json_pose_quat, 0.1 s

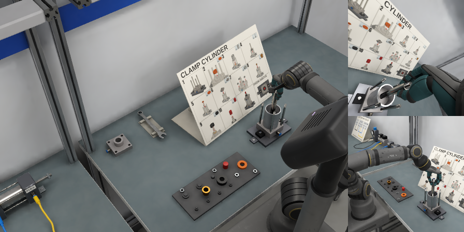R 382 -236 190, 0 -2 -100, 87 -49 1, 7, tips 13 28 105, 20 50 105, 5 45 105. Base. Camera -277 667 1220, 56 -39 -72, -60 -80 -3
{"arm": {"position": [0.382, -0.236, 0.190], "rotation": [0.010, 0.864, 0.504, -0.005], "gripper": 0.007, "thumb": [0.013, 0.028, 0.105], "index": [0.020, 0.050, 0.105], "middle": [0.005, 0.045, 0.105]}, "base": [0.000, 0.000, 0.000]}

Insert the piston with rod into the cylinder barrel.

{"arm": {"position": [0.382, -0.236, 0.185], "gripper": 0.000, "thumb": [0.015, 0.042, 0.100], "index": [0.018, 0.040, 0.102], "middle": [0.005, 0.041, 0.104]}}
